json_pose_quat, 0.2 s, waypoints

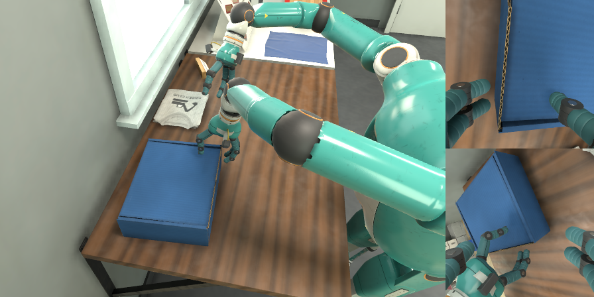R 550 -250 224, 29 54 -79, -38 -69 -62, 95, tips 0 -57 146, 12 56 147, -12 56 146. L 537 -106 107, 26 1 -97, 96 4 26, 62, tips 0 40 146, 12 -39 147, -12 -39 147. Base. Camera 465 564 825, 5 -69 -72, -100 -8 1
{"right": {"position": [0.550, -0.250, 0.224], "rotation": [0.317, -0.916, 0.233, -0.079], "gripper": 0.095, "thumb": [0.000, -0.057, 0.146], "index": [0.012, 0.056, 0.147], "middle": [-0.012, 0.056, 0.146]}, "left": {"position": [0.537, -0.106, 0.107], "rotation": [0.091, 0.686, 0.716, 0.096], "gripper": 0.062, "thumb": [0.000, 0.040, 0.146], "index": [0.012, -0.039, 0.147], "middle": [-0.012, -0.039, 0.147]}, "base": [0.000, 0.000, 0.000]}

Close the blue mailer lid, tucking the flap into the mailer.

{"right": {"gripper": 0.096, "thumb": [0.000, -0.056, 0.146]}, "left": {"position": [0.535, -0.106, 0.118], "gripper": 0.067, "thumb": [0.000, 0.043, 0.145], "index": [0.012, -0.041, 0.147], "middle": [-0.012, -0.042, 0.147]}}
